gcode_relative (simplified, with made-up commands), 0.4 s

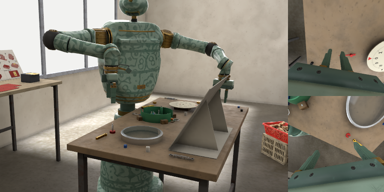R 375 -331 152, -1 0 -100, 95 -32 -1, 110. L 470 353 82, -1 -1 -100, -88 -47 1, 27. Base. Camera 1604 -1014 458, -80 57 -21, 58 82 2

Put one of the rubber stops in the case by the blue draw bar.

T2 G91 G1 X17.1 Y97.9 Z-2.4 A0.4 B0.0 C24.1 S27.2
